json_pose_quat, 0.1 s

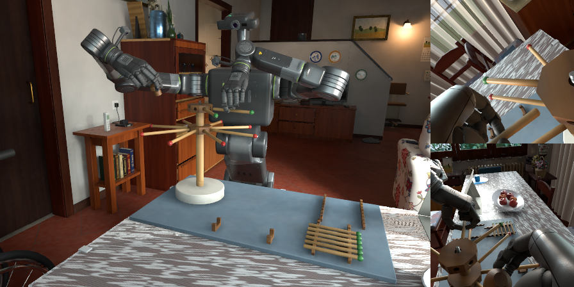R 489 -201 409, -51 40 -76, 53 84 8, 30, tips 16 25 125, 24 70 125, 6 69 126, -10 43 56, -22 42 51. L 436 45 324, 0 0 -100, -99 11 0, 0, tips 19 -36 106, 19 -56 107, 7 -45 63, -10 -43 56, -21 -39 52. Base. Camera 1423 279 476, -93 -27 -24, -28 96 1
{"right": {"position": [0.489, -0.201, 0.409], "rotation": [0.318, -0.245, -0.906, -0.132], "gripper": 0.030, "thumb": [0.016, 0.025, 0.125], "index": [0.024, 0.070, 0.125], "middle": [0.006, 0.069, 0.126], "ring": [-0.010, 0.043, 0.056], "little": [-0.022, 0.042, 0.051]}, "left": {"position": [0.436, 0.045, 0.324], "rotation": [0.001, -0.667, 0.745, 0.003], "gripper": 0.000, "thumb": [0.019, -0.036, 0.106], "index": [0.019, -0.056, 0.107], "middle": [0.007, -0.045, 0.063], "ring": [-0.010, -0.043, 0.056], "little": [-0.021, -0.039, 0.052]}, "base": [0.000, 0.000, 0.000]}

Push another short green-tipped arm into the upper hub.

{"right": {"position": [0.489, -0.202, 0.409], "rotation": [0.317, -0.245, -0.906, -0.132], "gripper": 0.015, "thumb": [0.016, 0.037, 0.122], "index": [0.023, 0.064, 0.124], "middle": [0.006, 0.064, 0.124]}, "left": {"position": [0.434, 0.035, 0.325], "rotation": [0.006, -0.657, 0.754, 0.004], "thumb": [0.020, -0.041, 0.103], "index": [0.019, -0.050, 0.104], "little": [-0.020, -0.039, 0.053]}}
